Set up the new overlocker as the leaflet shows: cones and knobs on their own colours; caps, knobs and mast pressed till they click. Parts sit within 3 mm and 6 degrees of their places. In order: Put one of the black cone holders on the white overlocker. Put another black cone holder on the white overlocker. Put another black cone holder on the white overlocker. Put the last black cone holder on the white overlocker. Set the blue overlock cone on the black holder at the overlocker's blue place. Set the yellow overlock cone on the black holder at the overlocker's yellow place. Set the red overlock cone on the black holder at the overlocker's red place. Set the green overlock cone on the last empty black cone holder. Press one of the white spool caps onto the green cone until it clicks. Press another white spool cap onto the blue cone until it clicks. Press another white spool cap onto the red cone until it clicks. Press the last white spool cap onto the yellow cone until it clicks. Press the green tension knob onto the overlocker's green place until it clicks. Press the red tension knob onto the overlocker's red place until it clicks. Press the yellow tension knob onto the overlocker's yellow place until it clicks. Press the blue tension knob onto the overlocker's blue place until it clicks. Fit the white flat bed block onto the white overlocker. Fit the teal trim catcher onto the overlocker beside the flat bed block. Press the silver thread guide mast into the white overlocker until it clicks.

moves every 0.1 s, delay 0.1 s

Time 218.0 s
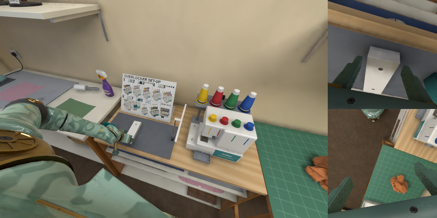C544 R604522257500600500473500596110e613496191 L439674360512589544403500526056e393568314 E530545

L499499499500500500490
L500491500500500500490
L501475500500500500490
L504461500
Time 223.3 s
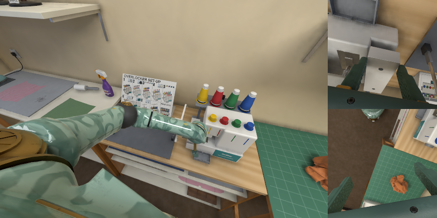C544 R604522257500600500473500596110e613496191 L538654348515589544405501531054e461582326 E530545

L500504500
hold
hold
hold
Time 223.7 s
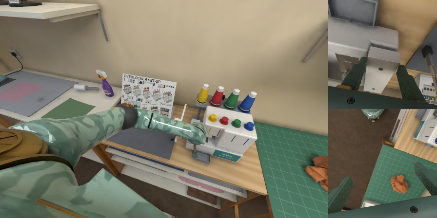C544 R604522257500600500473500596110e613496191 L538655348515589544405501531054e461583325 E530545

hold
hold
L499499500
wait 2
L499503500
L499506500e502500499
Le502499500
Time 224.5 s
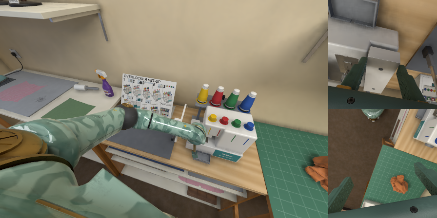C544 R604522257500600500473500596110e613496191 L538656348515589544405501531054e461583325 E530545

L499501500
hold
hold
L499500500500500500510
L499500500500500500509
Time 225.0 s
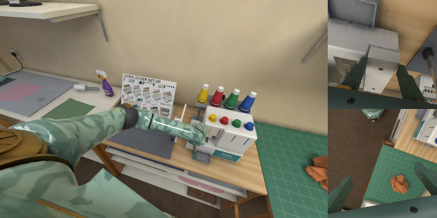C544 R604522257500600500473500596110e613496191 L538657348515589544405501531059e461583325 E530545

L500497500
L500486499
L499473499
L497465497
